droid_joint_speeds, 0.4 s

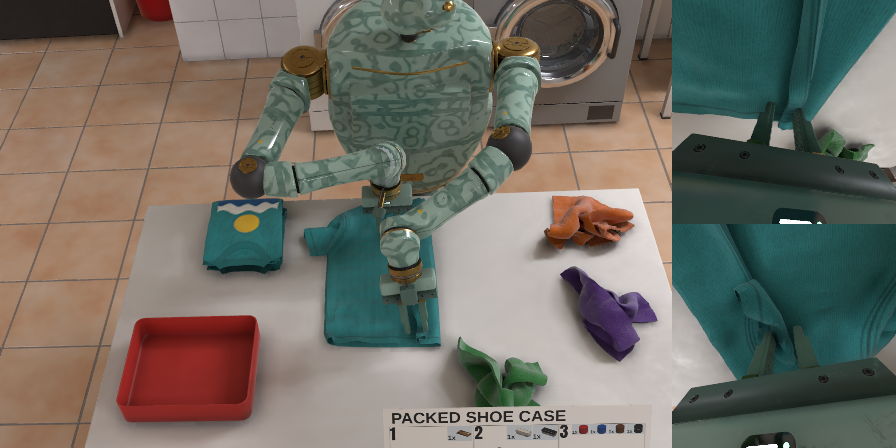R joints 92 25 -90 127 -139 113 63, 365 -59 25, 0 0 -100, 3 -100 0, 26. L joints 108 -4 -114 60 108 -83 92, 647 -4 22, 33 13 -93, -3 99 13, 26. Torso joints 211. Base. Camera 1773 -24 1455, -70 -8 -71, -3 100 -8

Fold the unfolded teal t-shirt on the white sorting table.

[0.06, 0.06, 0.06, 0.06, 0.07, 0.04, -0.03, 0.73, 0.03, -0.04, 0.04, -0.05, 0.06, -0.07, -0.01, 0.73, 0.000, 0.000, 0.000, 0.000]
